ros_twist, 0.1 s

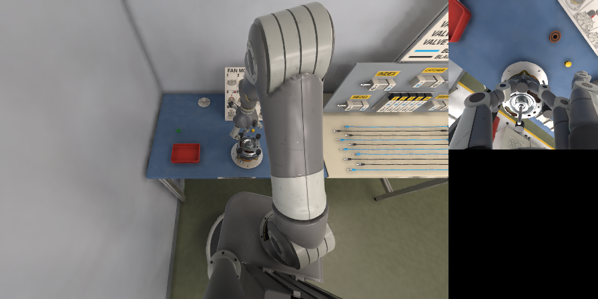R 492 188 136, -6 4 -100, 80 -60 -7, 21, tips 0 -25 176, 30 107 171, 0 19 177, -30 110 169. Base. Camera 3 170 874, 46 10 -88, 21 -98 0

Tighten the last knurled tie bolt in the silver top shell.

twist: {linear: {x: -0.004, y: 0.001, z: -0.001}, angular: {x: -0.43, y: -0.34, z: -1.07}}
gripper: {position: 0.005}
thumb: {thumb_x: 0.000, thumb_y: 0.000, thumb_z: 0.000}
index: {index_x: 0.000, index_y: 0.000, index_z: 0.000}
middle: {middle_x: 0.000, middle_y: 0.000, middle_z: 0.000}
ring: {ring_x: 0.000, ring_y: 0.000, ring_z: 0.000}
cmd_vel: {linear: {x: 0.000, y: 0.000}, angular: {z: 0.00}}
